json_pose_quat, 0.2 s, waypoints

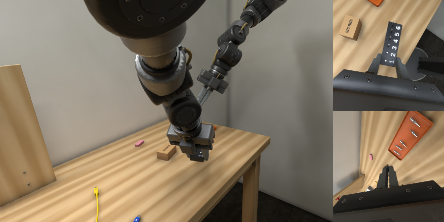R 522 -217 158, 50 25 -83, -76 -34 -55, 6. L 457 32 75, 1 -50 -86, -100 -1 0, 39. Base. Camera 300 503 369, 44 -85 -30, -90 -43 -9
{"right": {"position": [0.522, -0.217, 0.158], "rotation": [0.250, -0.805, 0.518, -0.148], "gripper": 0.006}, "left": {"position": [0.457, 0.032, 0.075], "rotation": [0.181, 0.687, -0.678, 0.186], "gripper": 0.039}, "base": [0.000, 0.000, 0.000]}

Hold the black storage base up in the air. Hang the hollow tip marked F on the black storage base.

{"right": {"position": [0.505, -0.192, 0.177], "rotation": [0.372, -0.671, 0.626, -0.139], "gripper": 0.000}, "left": {"position": [0.455, 0.017, 0.102], "rotation": [0.171, 0.730, -0.631, 0.200], "gripper": 0.030}}
